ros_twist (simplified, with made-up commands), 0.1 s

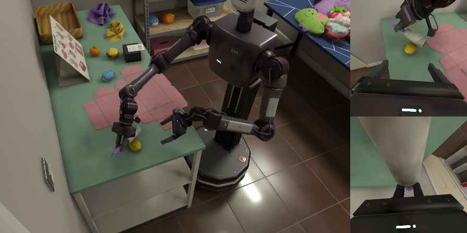R 748 -106 873, 58 31 -75, -28 94 17, 21. L 546 -14 917, 59 -49 -64, -65 -76 0, 110. Base. Camera 1131 624 2015, -48 -46 -75, -73 69 4

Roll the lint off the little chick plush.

right_twist: {linear: {x: -0.076, y: 0.079, z: -0.036}, angular: {x: -0.51, y: -0.18, z: 1.50}}
right_gripper: {position: 0.000}
left_twist: {linear: {x: 0.000, y: 0.000, z: 0.000}, angular: {x: 0.00, y: 0.00, z: 0.00}}
left_gripper: {position: 0.110}
cmd_vel: {linear: {x: 0.000, y: 0.000}, angular: {z: 0.00}}
